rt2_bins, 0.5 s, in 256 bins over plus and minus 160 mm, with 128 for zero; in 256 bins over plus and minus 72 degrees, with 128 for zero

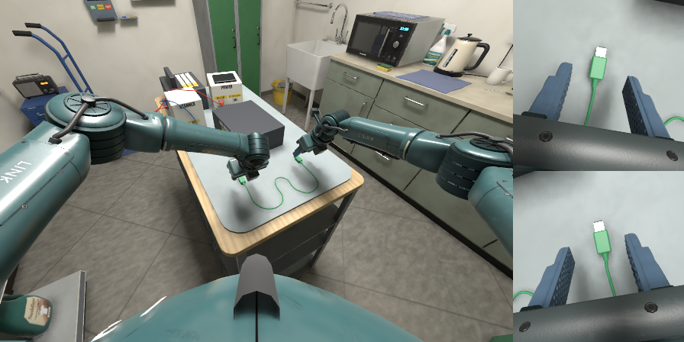R 686 -174 71, 45 22 -86, 45 -89 1, 52. L 569 46 70, 45 22 -87, 45 -89 1, 52. Base. Head 0 45. Camera 110 0 540, 71 0 -71, 0 -100 0

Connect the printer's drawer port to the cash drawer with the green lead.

0 135 129 108 128 128 128 181 138 132 109 128 128 129 181 128 128 128 128 128
